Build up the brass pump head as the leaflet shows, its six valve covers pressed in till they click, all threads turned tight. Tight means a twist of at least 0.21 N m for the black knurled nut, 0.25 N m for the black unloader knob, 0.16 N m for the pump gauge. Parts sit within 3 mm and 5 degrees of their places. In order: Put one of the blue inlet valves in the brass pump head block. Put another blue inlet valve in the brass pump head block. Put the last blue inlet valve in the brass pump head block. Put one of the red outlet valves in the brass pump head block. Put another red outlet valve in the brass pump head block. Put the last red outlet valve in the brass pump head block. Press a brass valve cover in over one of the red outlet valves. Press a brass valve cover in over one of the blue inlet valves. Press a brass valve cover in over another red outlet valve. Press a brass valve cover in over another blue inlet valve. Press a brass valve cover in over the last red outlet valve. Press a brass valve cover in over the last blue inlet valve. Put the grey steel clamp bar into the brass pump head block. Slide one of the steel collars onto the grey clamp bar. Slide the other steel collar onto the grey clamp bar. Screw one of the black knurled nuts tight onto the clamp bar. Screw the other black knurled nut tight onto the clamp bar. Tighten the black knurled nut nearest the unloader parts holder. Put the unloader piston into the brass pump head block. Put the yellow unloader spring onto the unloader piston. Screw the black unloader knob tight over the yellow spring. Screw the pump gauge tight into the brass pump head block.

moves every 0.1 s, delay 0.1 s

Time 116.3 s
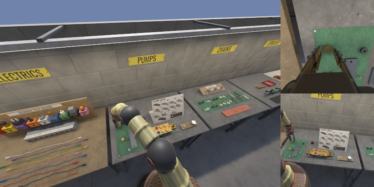C544 R440752380500600500596500528044e486609319

hold
R501506500
R501512500
R502513499
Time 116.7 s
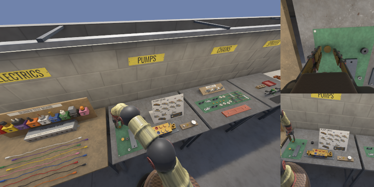C544 R440754381500600500596500528044e485612320

R501508499
hold
hold
hold
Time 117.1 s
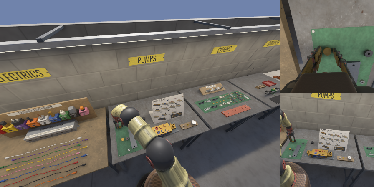C544 R440758380500600500596500528044e485614320

R501498498500500500460
R501498499500500500460
R501498499500500500460
hold
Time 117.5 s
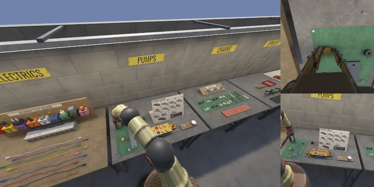C544 R440757380500600500596500528044e485614320

hold
R501498499500500500460
R501498499500500500464
hold
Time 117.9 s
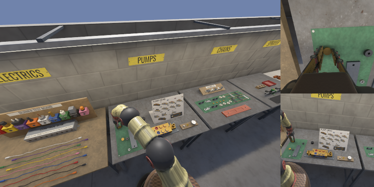C544 R440758380500600500596500528031e485614320

hold
hold
hold
hold
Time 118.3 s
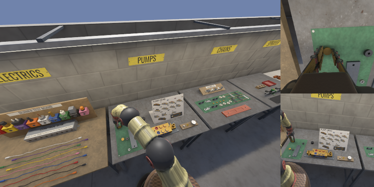C544 R440758381500600500596500528030e485614320

R509496498500501500500
R519494497500502500500
R536490496500504500500
R549487495500506500500
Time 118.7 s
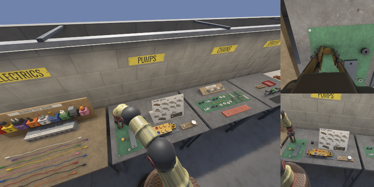C544 R447756380500600500597500526030e489609320

R557484494500507500500
R558484494500507500500
R558485494500507499500
R558486494499506499500
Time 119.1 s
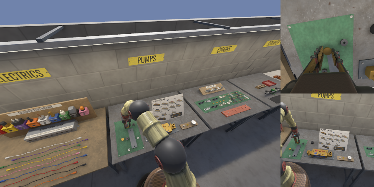C544 R469751378499600500599501516030e501598321

R558486494499506499500
R558485494500507499500
R559485494500507499500
R559485494500507500500
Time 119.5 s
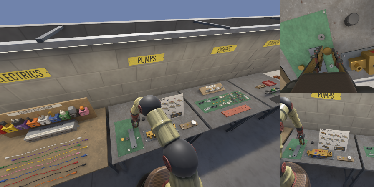C544 R492746375500600500600500507030e514589320

R559485494499507500500
R559485494500507499500
R558485494500507499500
R558486494500507499500
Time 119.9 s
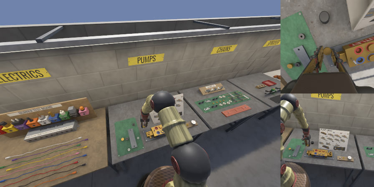C544 R516740373499600500600501497030e528581319

R559485494499507499500
R558488494499506499500
R551496495500506499500
R540506496500505499500
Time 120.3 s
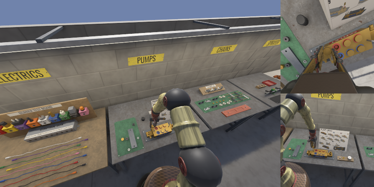C544 R538737371499600500599501487030e541577317

R523512497
R508512499
R500508499
hold
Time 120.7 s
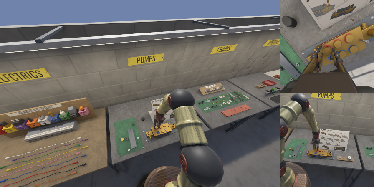C544 R543742370500600499599500485030e544580319

hold
hold
hold
hold
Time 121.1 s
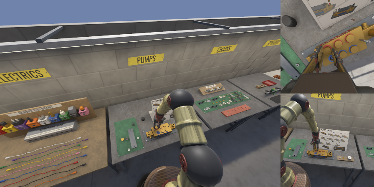C544 R543742370500600500599500485030e544580319

hold
R501498500
hold
hold
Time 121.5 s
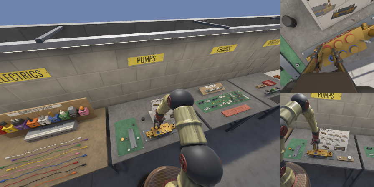C544 R543742370500600500599500485030e544581319

hold
R501500499
R501501499
R501504498
R501506498
